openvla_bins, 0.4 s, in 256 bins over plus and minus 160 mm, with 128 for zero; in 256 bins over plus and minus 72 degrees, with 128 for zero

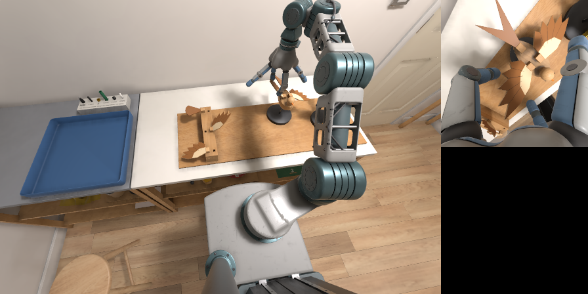R 243 -272 751, 1 55 83, 10 83 -55, 82, tips 0 -51 158, 122 0 139, 0 50 157, -122 0 140. Base. Head -8 61. Camera 737, 0 -48 -88

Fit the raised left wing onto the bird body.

129 115 82 137 127 129 131 128 128 128 128 128 128 128 128 128 127 128 127 128 128 128 128 128
